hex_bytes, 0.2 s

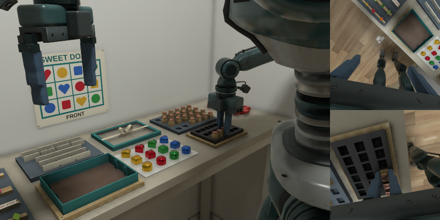R 194 362 868, 0 100 0, 66 0 -75, 17. L -156 103 431, 0 100 0, 34 0 94, 110. Base. Camera 398, 0 32 95, 100 1 0

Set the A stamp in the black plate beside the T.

8047FE81C800800800B67800800800800800800000800800800
